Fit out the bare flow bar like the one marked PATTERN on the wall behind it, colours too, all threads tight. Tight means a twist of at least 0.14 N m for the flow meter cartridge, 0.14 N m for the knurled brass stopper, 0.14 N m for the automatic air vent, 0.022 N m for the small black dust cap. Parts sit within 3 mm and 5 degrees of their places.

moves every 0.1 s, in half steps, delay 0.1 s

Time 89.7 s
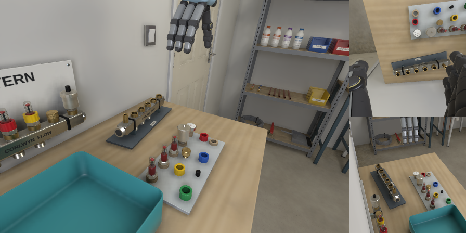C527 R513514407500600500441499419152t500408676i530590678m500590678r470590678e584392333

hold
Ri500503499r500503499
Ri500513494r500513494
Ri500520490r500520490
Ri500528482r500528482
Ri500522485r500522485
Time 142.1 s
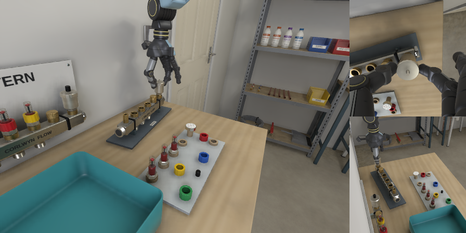C527 R483559444500600500571500571039t500468676i530595676m500530678r470595676e549440362

R501498502502594499500
R501498502502594499500
R501500502500594500500
R503498500500596500500
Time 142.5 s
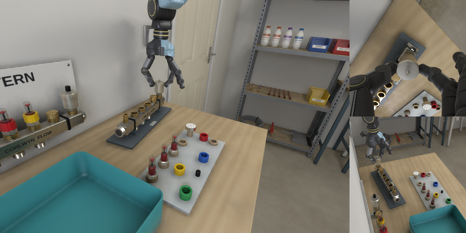C527 R483559444500600500600500509039t500468676i530595676m500530678r470595676e544441358

R503498500502596499500
R503498500502594499500
R503498500502592499500e480506485
R503498500500564500500
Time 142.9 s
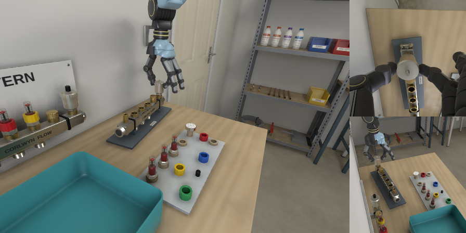C527 R483559444500600500583500444039t500467676i530595676m500530678r470595676e538442354

R504498502500528500500
hold
hold
R504500502t500513496i500499500m500482495
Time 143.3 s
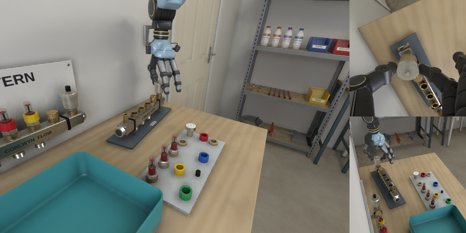C527 R483559444500600500563500422040t500467676i530595677m500530678r470595676e537442353

Rt500505499m500492499
Rt500499500i500501500m500500501
Ri500501500m500501500
R503500500t500499500
Rt500499500m500501499
Rt500498500m500502499
Rt500494500i500507497m500506500r500507497
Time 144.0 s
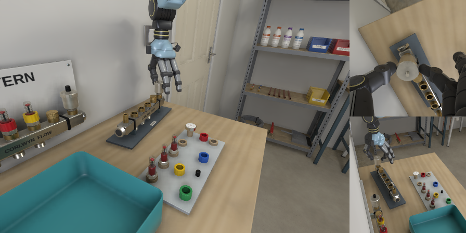C527 R483559444500600500563500422044t500465676i530596676m500532678r470595676e537442353

Rt500493500i500516491m500506500r500518490
Rt500495500i500521487r500520488
Rt500498500i500517488r500518488
Ri500514489r500513490
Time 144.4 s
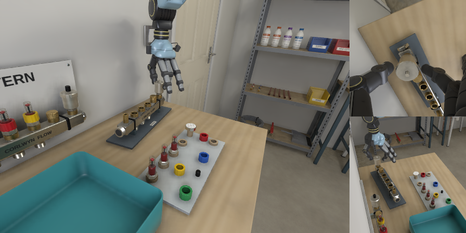C527 R484559444500600500563500422056t500459676i530613667m500538678r470612667e537442353

R500500500500498500500r500509493
R500500500500468500500i500506495r500506495
R500498500500432500500
R500496500500410500500i500502498
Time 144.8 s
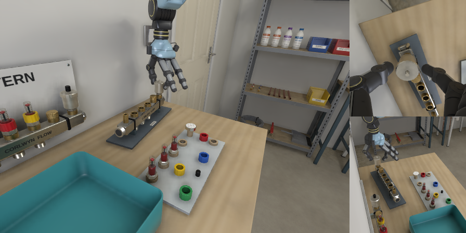C527 R483559444500600500574500433056t500459676i530623658m500538678r470623658e537442353

R499496498500404500500r500501499
R499496498500404500500
R499496498500404500500
R500496500499406498500
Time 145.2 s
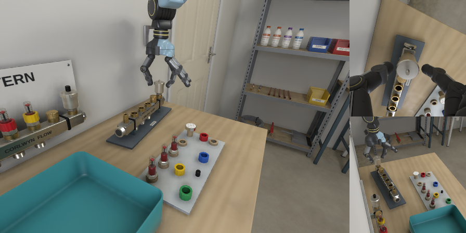C527 R483559444500600500600500496056t500459676i530624657m500538678r470624657e542440357

R499496498499406498500
R500498500500404500500
R502498499498404501500
R502498499498406501500
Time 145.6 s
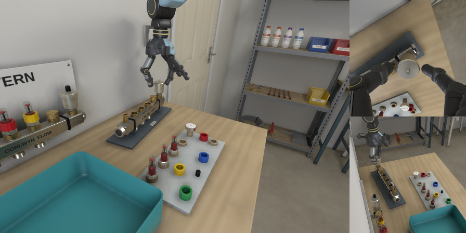C527 R483558444500600500579500561056t500459676i530625657m500538678r470624657e547439361

R500500500500406500500e530500524
R500500500500404500500
R502500499500404500500
R500500500500406500500
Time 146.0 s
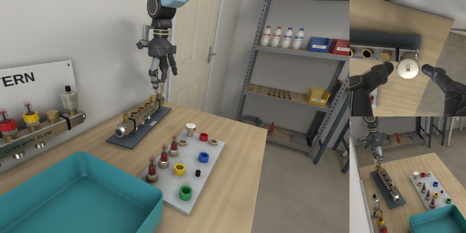C527 R483558444500600500522500598056t500459676i530625657m500538678r470624657e553439365

R499500498499406498500
R500500500499406498500
R500502500500404500500
R501500502500404500500
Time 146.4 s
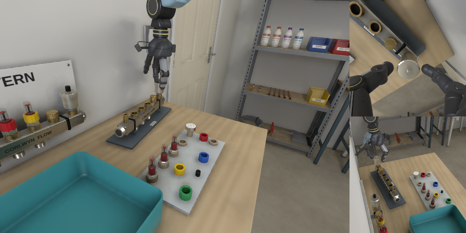C527 R483558443500600500455500589056t500459676i530624657m500538678r470624657e557440369

R497498500498404501500
R494500499497404500500i500504497e526514525
R494500499500404500500i500505496
R497500500500406500500i500505496r500501499
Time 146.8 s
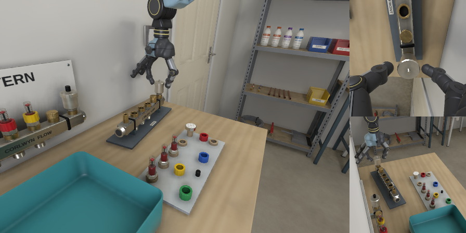C527 R484558444500600500408500540056t500459676i530623658m500538678r470620660e563442374

R496500498500406500500i500501499r500507495
R493502498499406498500r500508493
R498500501500408500500r500507494
R500500500500408500500i500502498r500502498e524516519
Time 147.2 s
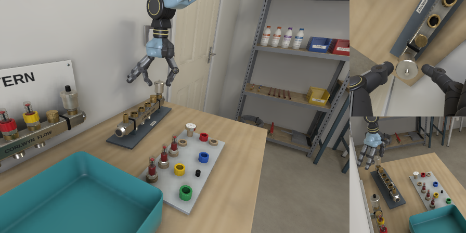C527 R483558444500600500404500474056t500459676i530623659m500538678r470625657e567444377

R502500499500408500500r500499501
R500500500500408500500
R500500500500410500500
R500502500499410498500
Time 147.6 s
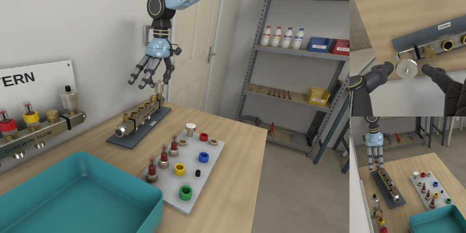C527 R483558444500600500441500419056t500459676i530623659m500538678r470625656e572447381

R500504500499408498500e518522516
R500504500500408500500
R502504499500408500500
R499504498500408500500e529536526
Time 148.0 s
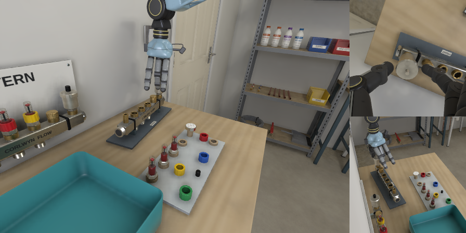C527 R483559444500600500503500400056t500459676i530623659m500538678r470625657e575451384

R497504500500406500500e544564541
R501504502500420500500e546568540
R501502502500456500500
R499500498
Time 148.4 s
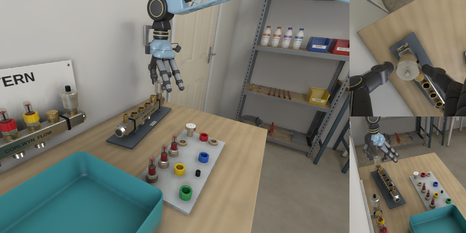C527 R483559444500600500560500420056t500459676i530623659m500538678r470625657e582462391

hold
Rt500503500i500502498m500498500
Rt500505500m500495500
hold
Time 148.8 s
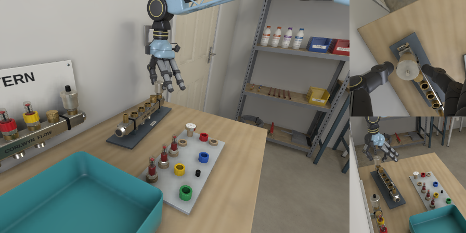C527 R483559444500600500561500421054t500460676i530623659m500538678r470625657e583463392

Rt500505500m500495500
Rt500505500m500495500
Rt500505500m500495500
Rt500501500m500495500
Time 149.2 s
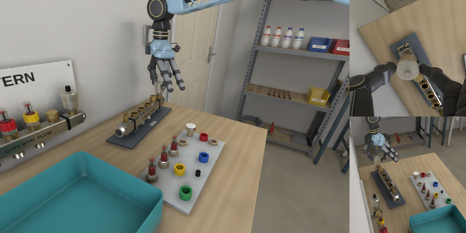C527 R483559444500600500561500421043t500465676i530622659m500532678r470625657e583463392

Rt500502499m500497499
Rt500510497i500499500m500486496r500495504
Rt500518495i500496503m500476492r500493506
Rt500520494i500493506m500472490r500493506
Rt500520494i500494505m500471490r500492506
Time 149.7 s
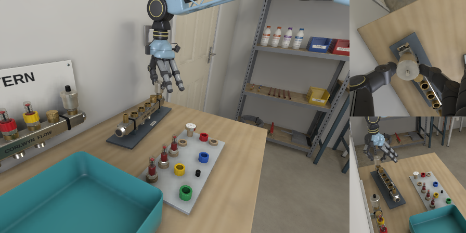C527 R483559444500600500561500421039t500467676i530616664m500530678r470620661e583463392

Ri500495503r500492506
Ri500496503r500492506
Ri500497502r500492505
Rr500492505
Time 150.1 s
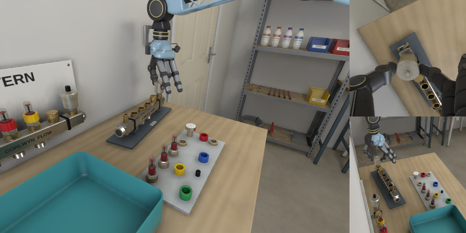C527 R483559444500600500561500421038t500468675i530608671m500529678r470611668e583463392

Rr500492505
R502496499i500499500r500492505
Ri500498501r500492504
hold
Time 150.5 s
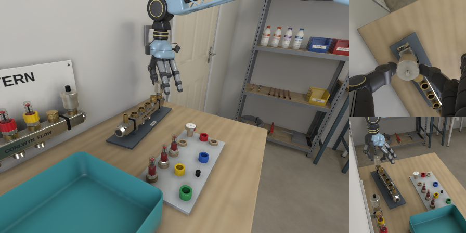C527 R483559444500600500561500421038t500468676i530607671m500529678r470602673e583463392

Ri500495503
Rr500497501
R500496497500502500500
R500496497500530500500e487474487
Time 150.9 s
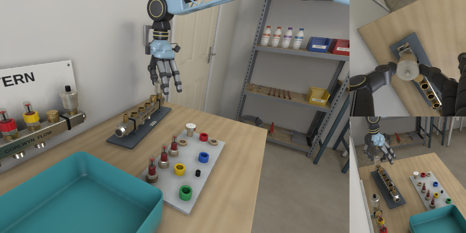C527 R483559444500600500561500420038t500468676i530603673m500529678r470596676e583463392

R500496497500566500500e466444468
R502496499500590500500e454436460
R502496499500596500500
R502496499500594500500
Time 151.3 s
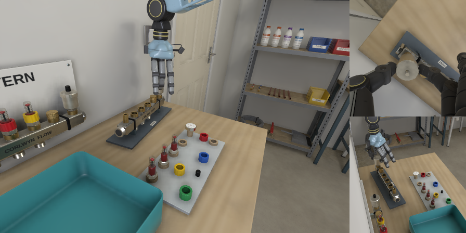C527 R483559444500600500517500402038t500467676i530602674m500529678r470595676e578455387

R502496499500592500500
R502496499500594500500
R500496497500594500500
R502496496500592500500
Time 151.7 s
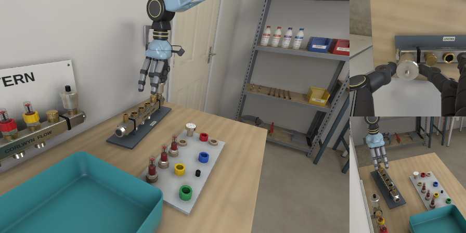C527 R483560444500600500452500412038t500467676i530602674m500529678r470595676e573450383

R502496496500592500500
R502496496500594500500e486486486
R502496496500594500500
R502496496501592502500
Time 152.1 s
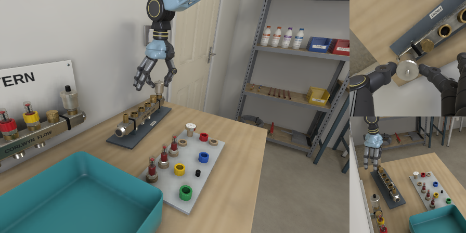C527 R483560444500600500408500460038t500467676i530602674m500529678r470595676e569447379

R502496496501592502500
R502496496500594500500
R501496494498594501500
R499496496500596500500
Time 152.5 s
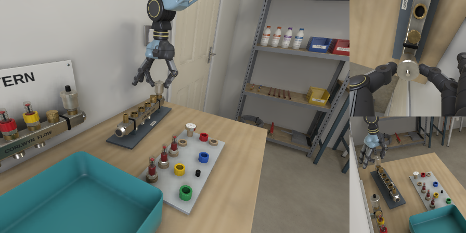C527 R483560444500600500403500526038t500468676i530602674m500529678r470595676e565444376

R499496496501596502500
R499496496501596502500e482488481
R499494496501598502500
R499496496500598500500
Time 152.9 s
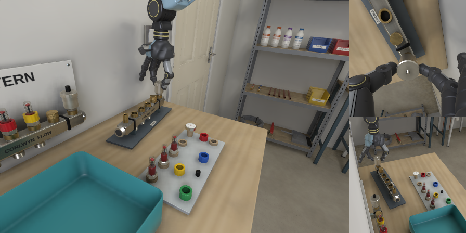C527 R484560444500600500442500581038t500468676i530602674m500530678r470595676e560442372

R497496497500596500500
R497494497500596500500
R499494498501598502500
R499494498501598502500
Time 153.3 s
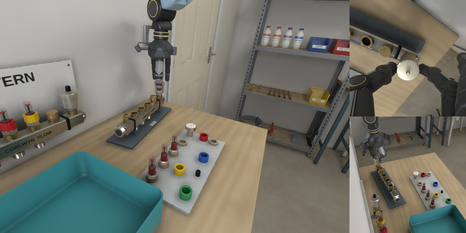C527 R483560444500600499508501600038t500468676i530602674m500530678r470595676e555441368

R499494498501596502500
R499494498500596500500e476496481
R499494498502596499500
R500494500502594499500
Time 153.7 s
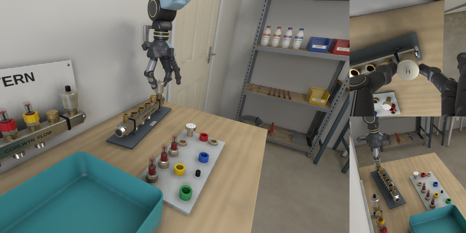C527 R483560443500600499571501571038t500468676i530602674m500530678r470595676e550440363

R500494500500594500500
R500494500501596502500
R500494500503596500500i500499500m500470488
R500494500502596499500e479504481
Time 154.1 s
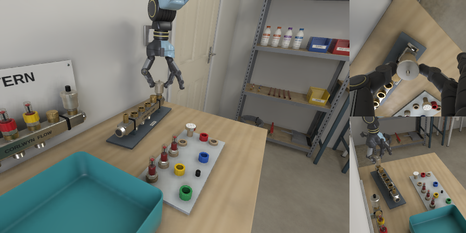C527 R483560443499600500600501510038t500468676i530602674m500530678r470595676e544440359

R500494500500596500500
R503494500500594500500i500497501
R502494499500594500500
R502494499500582500500t500512497i500498501m500482494
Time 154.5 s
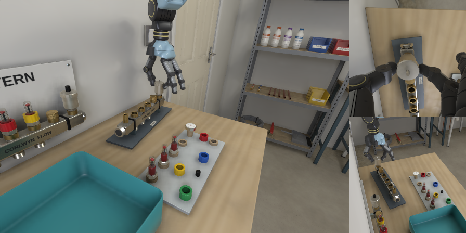C527 R483560443500600500583500444038t500468676i530599674m500529678r470595676e539442355

R502494499500546500500t500502499i500502499m500497499
Rt500499500m500501500
hold
Rm500501500
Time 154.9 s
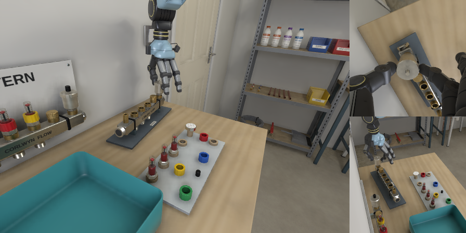C527 R483560443500600500563500422042t500466676i530600674m500531678r470595676e536443353

Rt500500499
Rt500497500m500504500
Rt500492500i500511493m500508500r500513493
Rt500492500i500516490m500507500r500517491
R500500500t500495500i500518488m500504500r500517490
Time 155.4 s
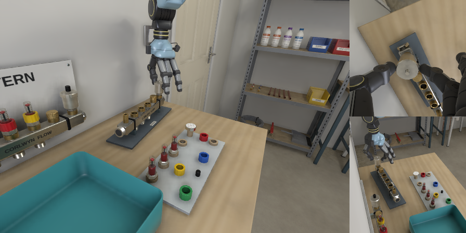C527 R483559443500600500563500423049t500463676i530602673m500535679r470597675e537442353

Rt500499500i500515490r500516489
Ri500510492r500514490
hold
Rr500506495
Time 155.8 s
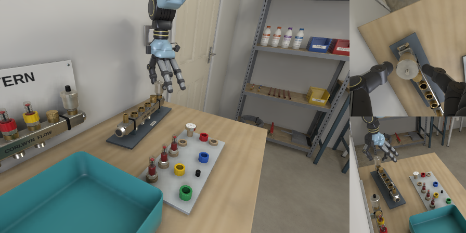C527 R483559443500600500563500423057t500459676i530621660m500539679r470619662e537442353

Ri500502499
hold
hold
hold
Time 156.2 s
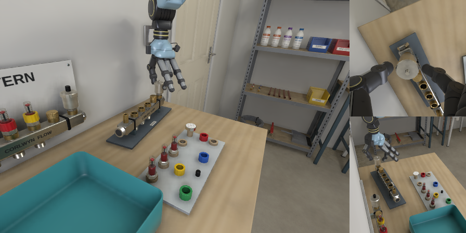C527 R483559443500600500563500423057t500459676i530625657m500539679r470624657e537442353

Ri500501499
R500500500
Ri500502498
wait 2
R500500500500462500500
R500498500500424500500
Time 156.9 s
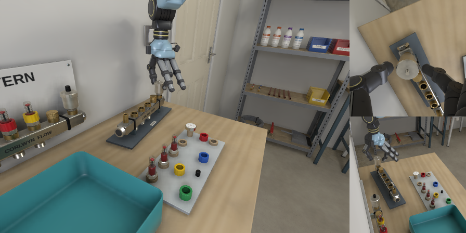C527 R483559443500600500565500424057t500459676i530623659m500539679r470625657e537443353

R501496502500406500500i500503497
R501496502500404500500
R500496500500404500500
R500496500500404500500
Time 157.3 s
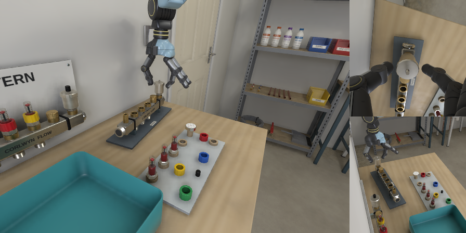C527 R483559444500600500598500482057t500459676i530623659m500539679r470625657e541441356

R502496499500406500500
R502498499500406500500e530494524
R500498500500404500500
R500500500500404500500
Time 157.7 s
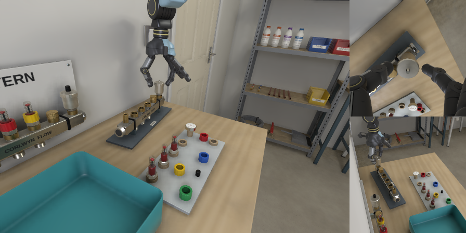C527 R483558443500600500587500549057t500459676i530622659m500539679r470625657e546440360

R500500500500406500500
R502500499499406498500
R502500499499404498500
R500500500500404500500
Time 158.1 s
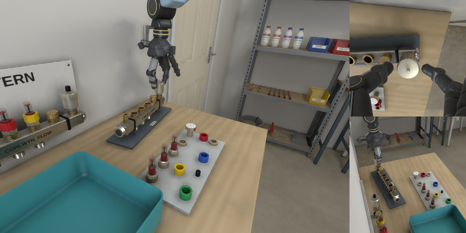C527 R483558443500600500536500593057t500459676i530622659m500539679r470625657e551439364

R499500498498406501500
R500500500497406500500
R501502502499406498500e530508524
R500500500500404500500
